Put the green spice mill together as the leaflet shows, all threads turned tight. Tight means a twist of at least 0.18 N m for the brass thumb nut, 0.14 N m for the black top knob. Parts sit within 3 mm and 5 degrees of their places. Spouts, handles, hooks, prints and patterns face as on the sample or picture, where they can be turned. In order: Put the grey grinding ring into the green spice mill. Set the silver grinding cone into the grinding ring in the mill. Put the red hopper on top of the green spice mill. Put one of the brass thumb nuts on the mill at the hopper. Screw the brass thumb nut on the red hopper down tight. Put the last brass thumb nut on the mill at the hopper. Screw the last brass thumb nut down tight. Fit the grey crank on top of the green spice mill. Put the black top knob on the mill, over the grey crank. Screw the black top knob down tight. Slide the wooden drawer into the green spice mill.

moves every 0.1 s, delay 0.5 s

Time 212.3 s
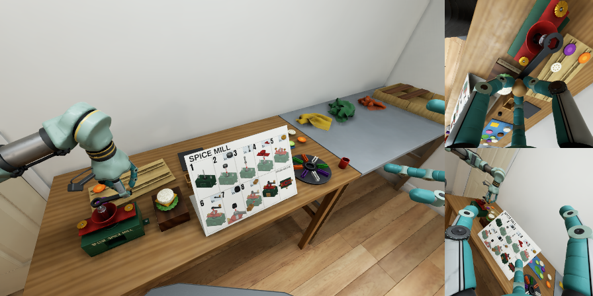C539 R577552306414507551550490586142t500418647i571541647m429541647e622612249 L425614340499600507400499501018t500517646i513491646m484490646e373567291

L502508499t498481490
L501508499t498481490
L500509499t498481490
L500509499t498481490
L499508499t498481490
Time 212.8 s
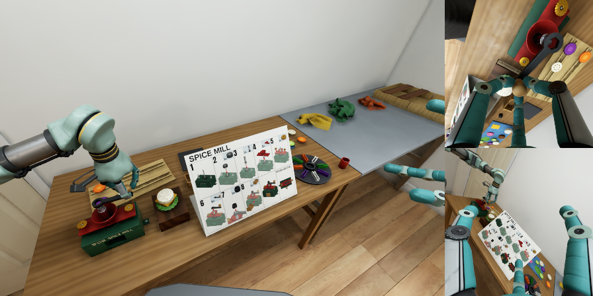C539 R577552306414507551550490586142t500418647i571541647m429541647e622612249 L426616339498600507400497504018t500517646i513491646m484490646e373567292

L498505499t498481490
L497502498t498482490m523512486
Lt498482490
L498502498t498482491
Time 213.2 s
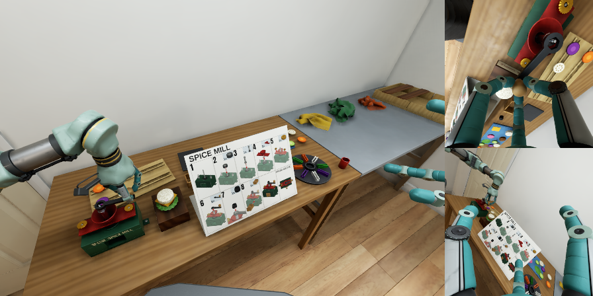C539 R577552306414507551550490586142t500418647i571541647m429541647e622612249 L427619339498600507400497504018t500517646i513491646m484490646e374569292

L499504498t498482491
L499505499t498482491
Lt498483491
Lt498483491
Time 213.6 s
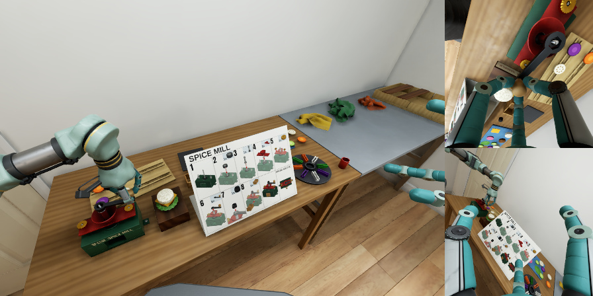C539 R577552306414507551550490586142t500418647i571541647m429541647e622612249 L426621339497600507400497504018t500516646i513491646m484490646e373570291

Lt498483491
Lt498483491
Lt498483491
L499497498t498484491
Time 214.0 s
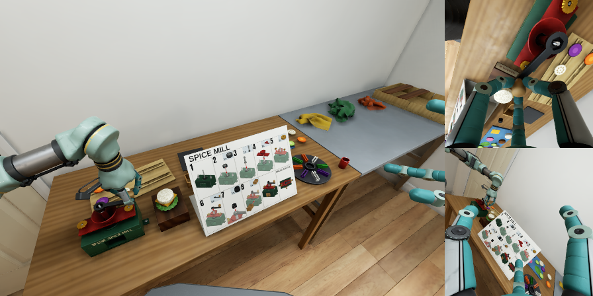C539 R577552306414507551550490586142t500418647i571541647m429541647e622612249 L426622339497600507400497504018t500516645i513490646m483489647e373571291

L499493498t498484491
L499490497500502500500t498484492m524514485
L500489496500505500500t498483492m524513485
L501491494500508500500t498483492
L502493492500509500500t498482491i477514484
L502495493500508500500t498482490
